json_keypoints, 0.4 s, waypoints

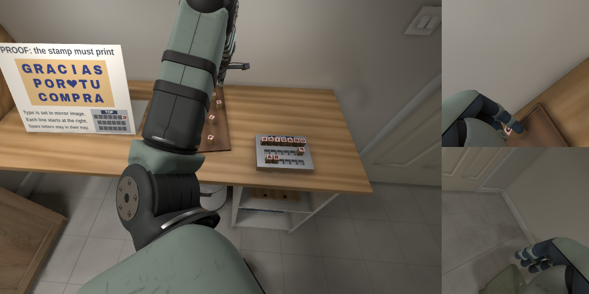R 398 -339 203, 0 0 -100, 94 -35 0, 81, tips 13 -10 103, 18 89 104, 3 90 105, -11 90 102. L 443 632 84, 1 -1 -100, -36 -93 0, 12, tips 13 -22 104, 12 -57 105, 5 -36 62, -8 -34 55. Base. Head 58 54. Camera 92 62 580, 31 49 -81, 85 -53 0
{"right": {"points": [398.0, -339.0, 322.9, 351.1, -321.7, 202.8, 445.4, -356.8, 203.0], "thumb": [12.5, -10.3, 103.3], "index": [17.7, 89.0, 104.3], "middle": [3.3, 89.6, 105.3], "ring": [-10.5, 89.9, 102.2]}, "left": {"points": [441.9, 633.0, 204.0, 437.3, 617.1, 84.1, 448.9, 647.1, 84.0], "thumb": [12.6, -21.8, 104.4], "index": [12.4, -57.0, 104.9], "middle": [5.2, -36.2, 62.0], "ring": [-8.4, -33.8, 55.1]}, "base": [0.0, 0.0, 0.000], "head": [1.013, 0.949]}

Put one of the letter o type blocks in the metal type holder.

{"right": {"points": [397.7, -338.6, 323.1, 350.9, -321.6, 202.9, 445.5, -355.7, 203.3]}, "left": {"points": [432.2, 693.7, 185.4, 431.3, 677.8, 65.4, 434.1, 709.4, 65.4], "thumb": [12.7, -21.0, 104.4], "index": [11.8, -56.8, 105.8], "middle": [5.4, -36.3, 62.3], "ring": [-8.4, -33.8, 54.5]}, "base": [0.1, 0.1, 0.000], "head": [1.011, 0.949]}
